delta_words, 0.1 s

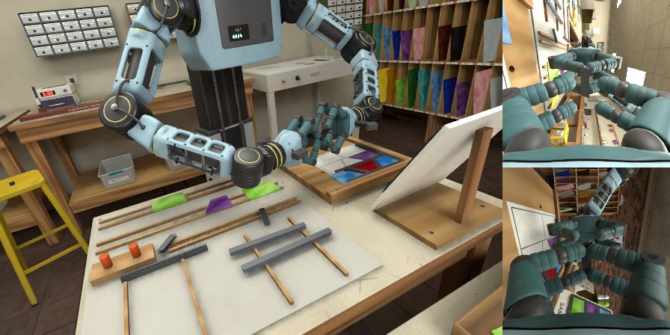R 132 247 653, 78 0 62, 0 -100 -1, 0, tips 19 -8 108, 19 9 109, -19 8 109, -19 -8 108. L 138 245 659, -78 0 -62, 0 -100 0, 22, tips 19 19 109, 19 -19 109, -19 -19 109, -19 19 109. Base. Camera 1211, -6 43 90, 99 13 0

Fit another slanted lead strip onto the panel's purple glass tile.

R right 0 close 1t500502499i500495496m500496497r500504498 L left 10 up 2 near 10 tipaway 0 open 1t500500500i500500500m500500500r500500500 B500500500
